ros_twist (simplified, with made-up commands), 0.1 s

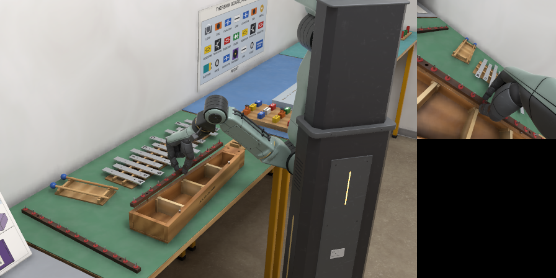R 163 406 102, 0 -2 -100, 78 62 -2, 3, tips 20 40 148, 21 70 151, 8 55 76, -14 52 68. Base. Camera -1387 787 994, 86 -26 -44, -28 -96 3

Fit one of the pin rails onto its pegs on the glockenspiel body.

twist: {linear: {x: -0.004, y: -0.002, z: -0.007}, angular: {x: 0.00, y: 0.00, z: 0.00}}
gripper: {position: 0.000}
thumb: {thumb_x: 0.000, thumb_y: 0.000, thumb_z: 0.000}
index: {index_x: 0.000, index_y: 0.000, index_z: 0.000}
middle: {middle_x: 0.000, middle_y: 0.000, middle_z: 0.000}
ring: {ring_x: 0.000, ring_y: 0.000, ring_z: 0.000}
cmd_vel: {linear: {x: 0.000, y: 0.000}, angular: {z: 0.00}}
